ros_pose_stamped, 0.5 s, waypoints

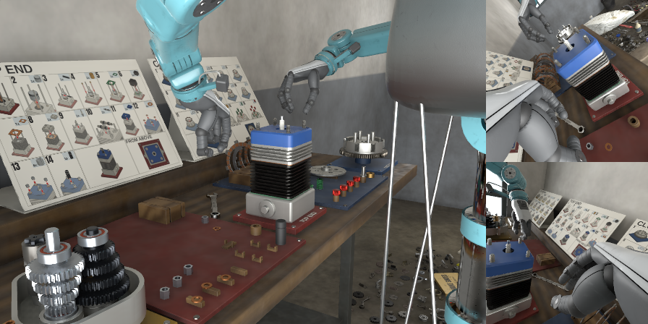R 515 -29 210, -32 39 -86, 52 84 19, 21, tips 15 29 125, 21 65 125, 4 65 125. L 419 266 149, -1 0 -100, -54 84 1, 20, tips 16 -20 107, 18 -66 108, 6 -44 74. Base. Camera -312 704 340, 80 -55 -23, -57 -82 -1
right_pose: {position: {x: 0.5153, y: -0.0292, z: 0.2104}, orientation: {x: -0.241, y: -0.934, z: -0.154, w: 0.213}}
right_gripper: {position: 0.0209}
right_thumb: {thumb_x: 0.0150, thumb_y: 0.0287, thumb_z: 0.1246}
right_index: {index_x: 0.0208, index_y: 0.0647, index_z: 0.1250}
right_middle: {middle_x: 0.0042, middle_y: 0.0646, middle_z: 0.1250}
left_pose: {position: {x: 0.4189, y: 0.2665, z: 0.1491}, orientation: {x: 0.282, y: -0.959, z: -0.002, w: 0.003}}
left_gripper: {position: 0.0199}
left_thumb: {thumb_x: 0.0162, thumb_y: -0.0201, thumb_z: 0.1070}
left_index: {index_x: 0.0176, index_y: -0.0663, index_z: 0.1080}
left_middle: {middle_x: 0.0057, middle_y: -0.0437, middle_z: 0.0739}
base: {forward: 0.0000, left: 0.0000, turn_left: 0.000}

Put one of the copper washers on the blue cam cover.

right_pose: {position: {x: 0.5153, y: -0.0293, z: 0.2104}, orientation: {x: -0.240, y: -0.934, z: -0.154, w: 0.213}}
right_gripper: {position: 0.0207}
right_thumb: {thumb_x: 0.0155, thumb_y: 0.0293, thumb_z: 0.1243}
right_index: {index_x: 0.0208, index_y: 0.0647, index_z: 0.1249}
right_middle: {middle_x: 0.0042, middle_y: 0.0648, middle_z: 0.1251}
left_pose: {position: {x: 0.4192, y: 0.2684, z: 0.0503}, orientation: {x: 0.347, y: -0.938, z: 0.001, w: 0.002}}
left_gripper: {position: 0.0017}
left_thumb: {thumb_x: 0.0178, thumb_y: -0.0314, thumb_z: 0.1049}
left_index: {index_x: 0.0191, index_y: -0.0583, index_z: 0.1050}
left_middle: {middle_x: 0.0058, middle_y: -0.0437, middle_z: 0.0729}
